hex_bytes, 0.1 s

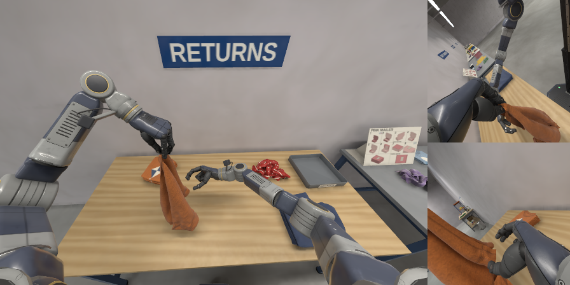R -103 583 394, -78 31 -54, -57 0 82, 52, tips 15 14 124, 24 80 125, 7 80 125, -10 40 67, -21 39 60. L -158 323 328, 10 99 -2, -98 10 18, 0, tips 15 -42 125, 24 -50 126, 6 -47 125, -10 -43 56, -22 -42 51. Base. Head 0 40. Camera 1706, 0 65 76, 100 0 0

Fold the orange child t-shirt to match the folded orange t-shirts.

7FB80185B800800800752800800800800800800800800800800800800800800800800800800800800800FFF800800800800800800800800800800800800800800800800800800800800
